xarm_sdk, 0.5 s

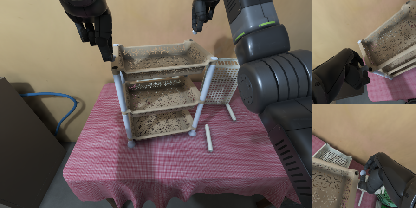R 711 -140 381, 1 0 -100, 100 -3 1, 8, tips 17 29 106, 18 61 108, 6 43 70, -10 40 63, -22 40 57. L 490 112 378, 0 0 -100, -98 -21 0, 7, tips 18 -31 107, 18 -61 108, 6 -44 71, -10 -40 63, -22 -39 57. Base. Head 0 31. Camera 173 1 513, 75 0 -66, 0 -100 0
right.set_servo_cartesian([711.1, -140.1, 380.8, 179.4, 0.1, 88.4])
right.set_gripper_position(67)
right.move_thumb(17.5, 29.5, 106.4)
right.move_index(17.9, 60.8, 108.3)
right.move_middle(6.2, 43.1, 70.4)
right.move_ring(-9.5, 40.4, 62.9)
right.move_little(-21.6, 39.9, 56.7)
left.set_servo_cartesian([490.2, 111.8, 378.4, -180.0, 0.0, -77.8])
left.set_gripper_position(59)
left.move_thumb(17.9, -30.5, 106.8)
left.move_index(17.9, -60.9, 108.3)
left.move_middle(6.2, -43.6, 70.5)
left.move_ring(-9.6, -40.3, 62.8)
left.move_little(-21.6, -39.3, 56.6)
base.move(0.0, 0.0, 0.0)
head.move(0.0, 31.5)

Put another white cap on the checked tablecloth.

right.set_servo_cartesian([692.2, -257.4, 372.2, 173.3, -0.1, 85.3])
right.set_gripper_position(56)
right.move_thumb(17.4, 29.9, 106.0)
right.move_index(17.8, 59.2, 107.6)
right.move_middle(6.1, 43.1, 71.1)
right.move_ring(-9.6, 40.4, 62.8)
right.move_little(-21.4, 40.0, 56.6)
left.set_servo_cartesian([477.0, 149.5, 355.8, -178.2, -1.8, -68.6])
left.set_gripper_position(41)
left.move_thumb(17.9, -31.5, 106.3)
left.move_index(18.1, -58.7, 107.3)
left.move_middle(6.1, -43.6, 71.2)
left.move_ring(-9.7, -40.3, 62.7)
left.move_little(-21.4, -39.3, 56.5)
base.move(-0.1, 0.1, 0.0)
